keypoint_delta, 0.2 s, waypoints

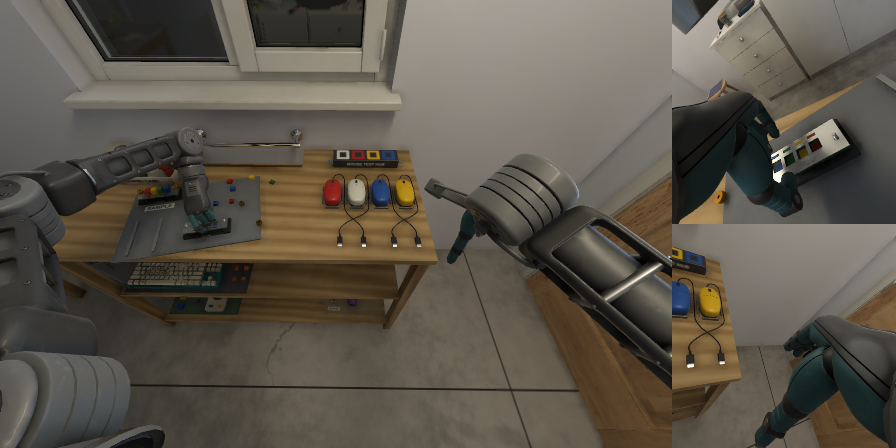R 244 389 267, 0 100 0, 65 0 76, 96, tips 15 -12 123, 21 106 124, 4 106 125, -13 107 122. L -378 585 453, 4 100 -1, -24 2 97, 31, tips 16 -15 107, 16 -79 108, 6 -44 74, -10 -40 66. Camera 625, 0 80 61, 100 0 0

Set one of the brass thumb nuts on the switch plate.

R500500500 L508490511484500495516500509t500500500i500500500m500500500r500500500
